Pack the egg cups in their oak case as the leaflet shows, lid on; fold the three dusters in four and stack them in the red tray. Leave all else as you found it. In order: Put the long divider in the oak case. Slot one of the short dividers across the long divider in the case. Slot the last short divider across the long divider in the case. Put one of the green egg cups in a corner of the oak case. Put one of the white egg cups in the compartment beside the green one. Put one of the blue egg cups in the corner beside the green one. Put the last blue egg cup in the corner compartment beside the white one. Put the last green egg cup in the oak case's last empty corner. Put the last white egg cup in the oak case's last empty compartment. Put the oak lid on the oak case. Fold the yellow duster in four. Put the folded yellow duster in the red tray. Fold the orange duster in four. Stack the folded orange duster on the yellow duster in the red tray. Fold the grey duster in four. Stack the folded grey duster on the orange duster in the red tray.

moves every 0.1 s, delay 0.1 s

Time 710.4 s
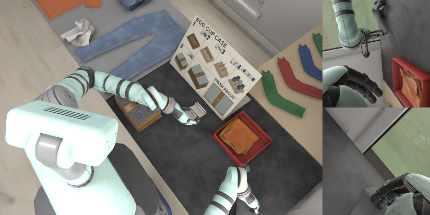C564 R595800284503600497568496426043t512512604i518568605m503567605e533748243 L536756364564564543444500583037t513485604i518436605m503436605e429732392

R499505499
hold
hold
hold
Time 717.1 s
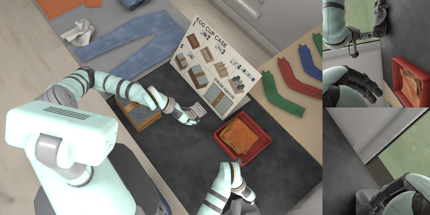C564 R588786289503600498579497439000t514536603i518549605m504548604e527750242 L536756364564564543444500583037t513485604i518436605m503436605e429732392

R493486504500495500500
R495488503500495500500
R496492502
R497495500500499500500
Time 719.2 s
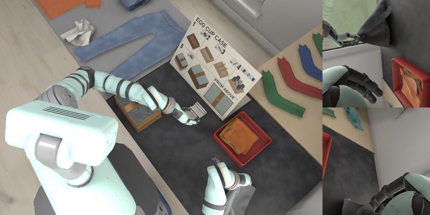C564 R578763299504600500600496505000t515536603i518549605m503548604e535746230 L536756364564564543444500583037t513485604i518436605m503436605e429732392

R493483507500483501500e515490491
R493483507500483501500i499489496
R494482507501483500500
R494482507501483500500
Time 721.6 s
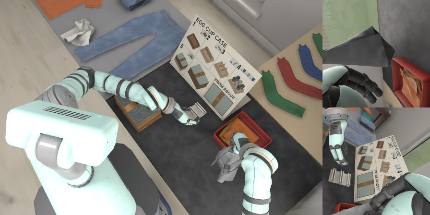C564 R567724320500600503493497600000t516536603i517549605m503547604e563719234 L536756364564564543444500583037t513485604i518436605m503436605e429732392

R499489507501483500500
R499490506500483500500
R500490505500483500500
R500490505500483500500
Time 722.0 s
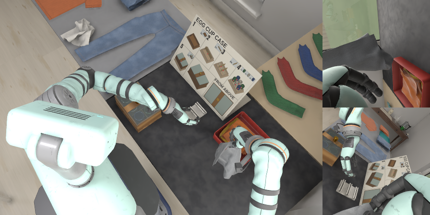C564 R567719324499600503467497594000t516536603i517549605m503547604e566715240 L536756364564564543444500583037t513485604i518436605m503436605e429732392

R499490505500483500500
R499490505500484500500
R499492504500487500500e502493515
R499494503500491500500
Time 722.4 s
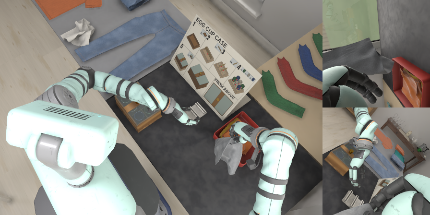C564 R567715326498600503443496582000t516536603i517549605m503547604e568709247 L536756364564564543444500583037t513485604i518436605m503436605e429732392

R499496501500495499500
hold
hold
hold
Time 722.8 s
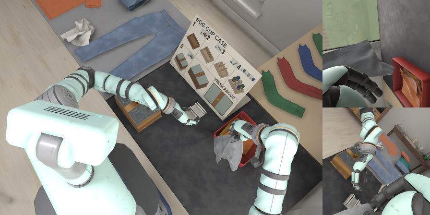C564 R567715327498600503439497579000t516536603i517549605m503547604e568708249 L536756364564564543444500583037t513485604i518436605m503436605e429732392

hold
hold
hold
hold
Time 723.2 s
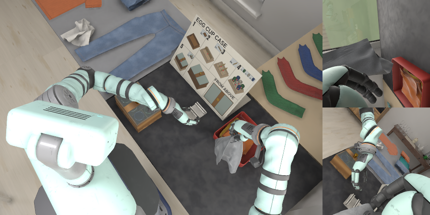C564 R567715327498600503439497579000t516536603i517549605m503547604e568708249 L536756364564564543444500583037t513485604i518436605m503436605e429732392

hold
hold
hold
hold
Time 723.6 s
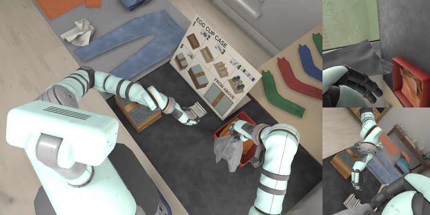C564 R567715327498600503439497579000t516536603i517549605m503547604e568708249 L536756364564564543444500583037t513485604i518436605m503436605e429732392

hold
hold
hold
hold
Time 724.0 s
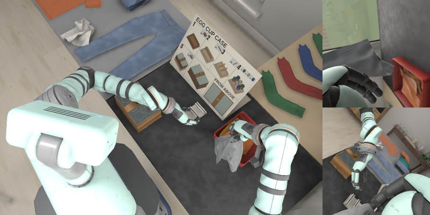C564 R567715327498600503439497579000t516536603i517549605m503547604e568708249 L536756364564564543444500583037t513485604i518436605m503436605e429732392

hold
hold
hold
hold
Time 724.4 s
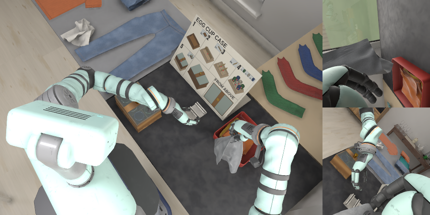C564 R567715327498600503439497579000t516536603i517549605m503547604e568708249 L536756364564564543444500583037t513485604i518436605m503436605e429732392

hold
hold
hold
hold
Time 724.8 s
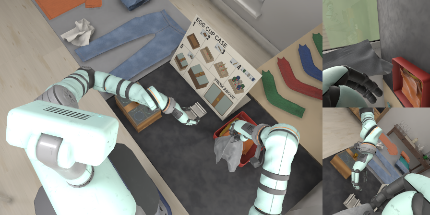C564 R567715327498600503439497579000t516536603i517549605m503547604e568708249 L536756364564564543444500583037t513485604i518436605m503436605e429732392

hold
hold
hold
hold
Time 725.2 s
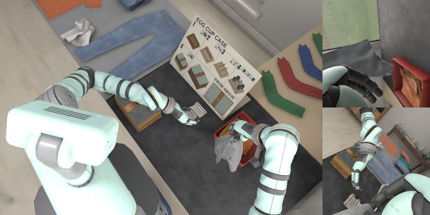C564 R567715327498600503439497579000t516536603i517549605m503547604e568708249 L536756364564564543444500583037t513485604i518436605m503436605e429732392

hold
hold
hold
hold
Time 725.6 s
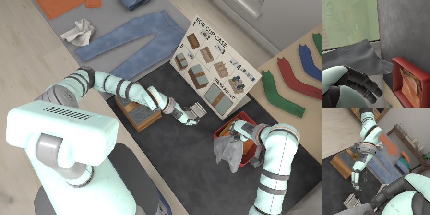C564 R567715327498600503439497579000t516536603i517549605m503547604e568708249 L536756364564564543444500583037t513485604i518436605m503436605e429732392

hold
hold
hold
hold
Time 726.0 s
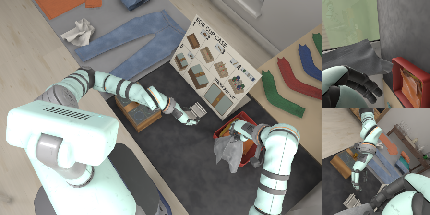C564 R567715327498600503439497579000t516536603i517549605m503547604e568708249 L536756364564564543444500583037t513485604i518436605m503436605e429732392

hold
hold
hold
hold
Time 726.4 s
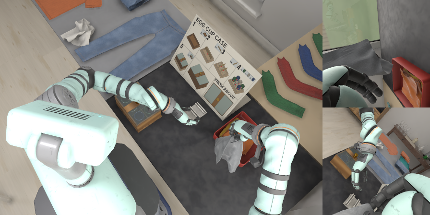C564 R567715327498600503439497579000t516536603i517549605m503547604e568708249 L536756364564564543444500583037t513485604i518436605m503436605e429732392

hold
hold
hold
hold
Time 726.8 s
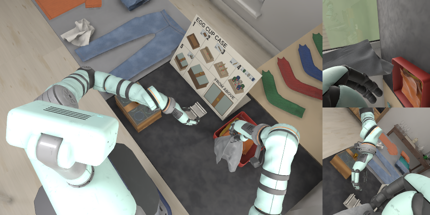C564 R567715327498600503439497579000t516536603i517549605m503547604e568708249 L536756364564564543444500583037t513485604i518436605m503436605e429732392

hold
hold
hold
hold
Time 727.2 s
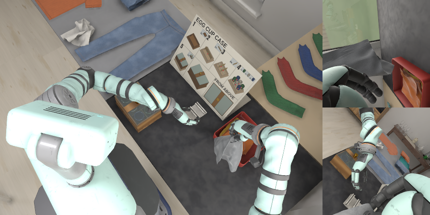C564 R567715327498600503439497579000t516536603i517549605m503547604e568708249 L536756364564564543444500583037t513485604i518436605m503436605e429732392

hold
R499498500500501500500 L499498495500499500500
R499499500500503500500 L500499490500498501500
R499499500500505500500 L501499485500498501500
R499498501500505500500 L501499482499497501500
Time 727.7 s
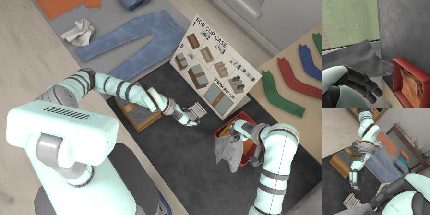C564 R567715327498600502441497581000t516536603i517549605m503547604e568709249 L536756362563565543443500582037t513485604i518436605m503436605e430734390

R499498501500505500500 L501500481499497501500
R498498501501506500500 L501500481499497501500t500499500i500501500m500501500
R498498501501506500500 L501499481499497502500
R499499501500506500500 L501499481499497502500
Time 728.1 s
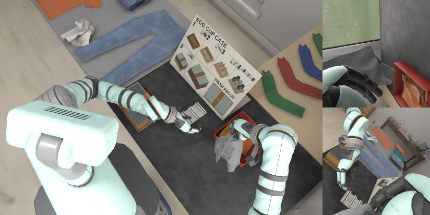C564 R567715328498600503449496586000t516536603i517549605m503547604e568709248 L537757354559567545439500579036t513485604i518436605m503436605e435740382

R499499502500506500500 L501499482499496501500
R499499502500505500500 L501499481499496501500
R498499501500505500500 L501500481499497501500
R498498501500506500500 L502500482499497501500i500501500m500501500
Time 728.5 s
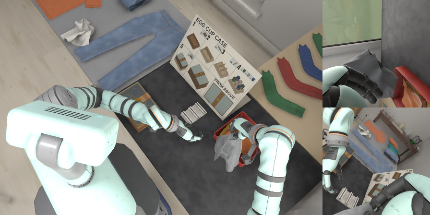C564 R567715329498600503455497589000t516536603i517549605m503547604e568710247 L538757347555568547435500576035t513485604i518437605m503437605e438744376

R498498501500506500500 L502500482499497502500
R499498502500506500500 L503500482499497502500
R499498502500506500500 L504500482499497501500
R498498502501505500500 L505500482499496500500i500501500
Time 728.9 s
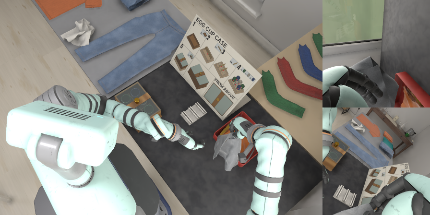C564 R567715329499600503464497593000t516536603i517549605m503547604e568710247 L540758339551571549432499573034t513485604i518437605m503438605e442748368

R498499501501505500500 L506500483499496500500t500499500
R498499501500506500500 L506500483499497501500e513502485
R498498502500506500500 L506500483499497501500e515498491
R499498502500506500500 L507500484499496501500e515498490
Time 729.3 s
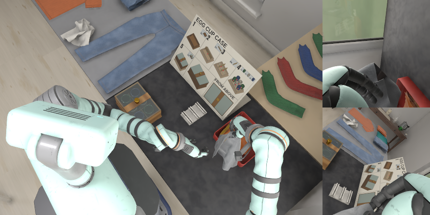C564 R567715330499600503472496596000t516536603i517549605m503547604e568710246 L543758331548572550428500569033t513484604i518438605m503438605e447750360

R499499502500506500500 L507501484499496501500
R498499502500505500500e499503503 L507501483499497500500
R498498502500505499500e499503503 L507500483499497500500
R498498502500506499500 L506500484499496501500
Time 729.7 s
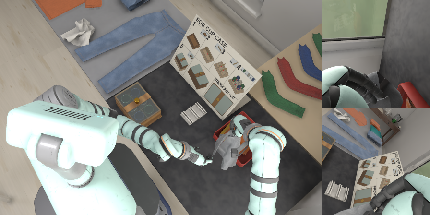C564 R567715331499600504481496598000t516536603i517549605m503547604e567711247 L546759324544573552424500565033t513484604i518438605m503438605e452750354

R498498501500505500500 L505500488t500499500m500501500
R498499501500503500500 L503499492500498500500
L501498496
L499499499
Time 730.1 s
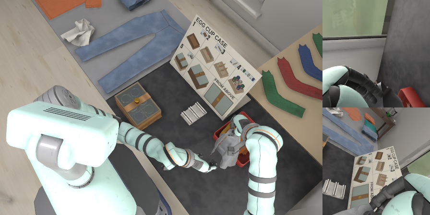C564 R566715332499600504488496599000t515536603i517549605m503547604e567711247 L549760319541574553421499561032t513483604i518438605m503438605e456750348

hold
R498498500
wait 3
R498498500 L498499501
hold
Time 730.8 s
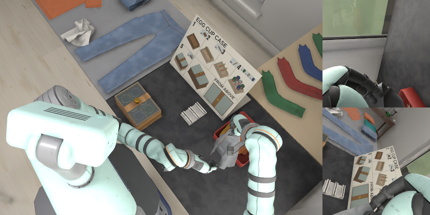C564 R566715332499600504488496599000t515536603i517549605m503547604e567711247 L549760318541574554421499561032t513483604i518438605m503439605e456750347

hold
hold
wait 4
L500499502
L502499505
